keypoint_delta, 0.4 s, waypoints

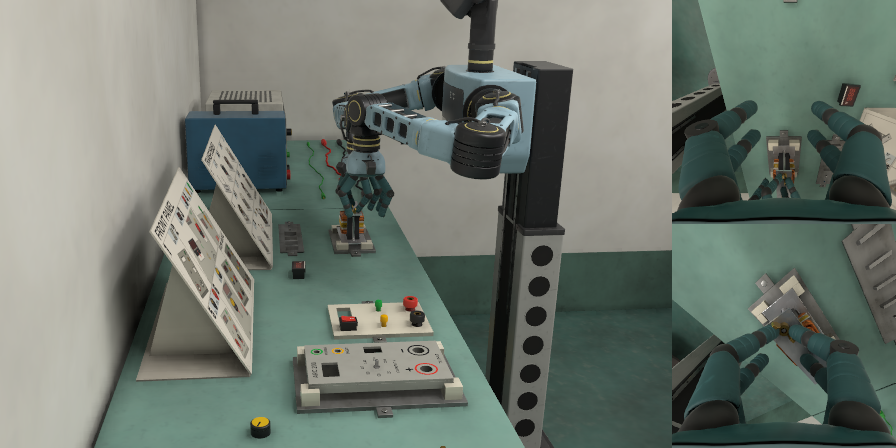R 59 526 1757, 0 100 0, -85 0 53, 9, tips 19 -12 130, 19 13 131, -19 27 131, -19 -26 131. L 68 474 1556, 0 100 0, -100 0 -9, 55, tips 19 36 131, 19 -35 131, -19 -35 131, -19 36 131. Base. Camera 635, 0 31 95, 100 -1 0

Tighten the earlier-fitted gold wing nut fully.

R501499499491500503508500496t498502503i500493498m500500500r500500500 L500500500496500500505500501t500500500i500500500m500500500r500501500 B500500500
